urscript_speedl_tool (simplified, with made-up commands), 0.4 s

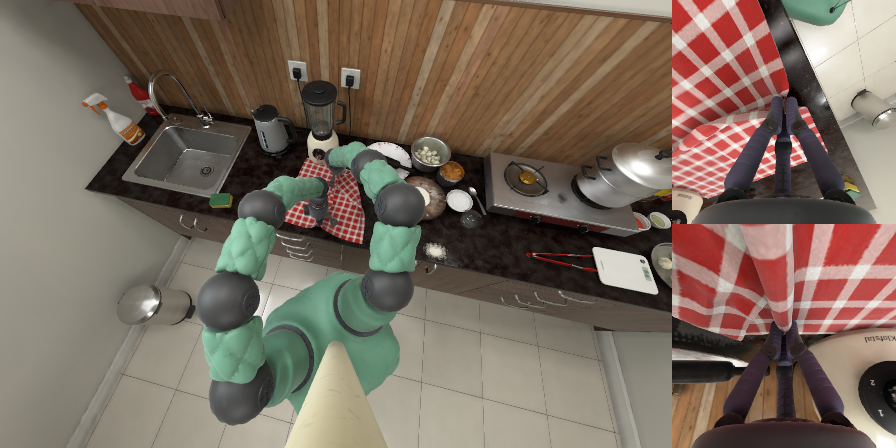R 21 960 744, 13 90 42, -96 22 -17, 6. L -77 930 428, -5 99 -13, -29 -14 -95, 5. Camera 976, 0 91 41, 100 0 0

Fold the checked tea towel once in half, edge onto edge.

right: speedl(in_tool([-0.013, -0.008, -0.027, 0.00, 0.00, 0.00]), a=5)
right: rq_move(245)
left: speedl(in_tool([0.000, 0.000, 0.000, 0.00, 0.00, 0.00]), a=5)
left: rq_move(255)
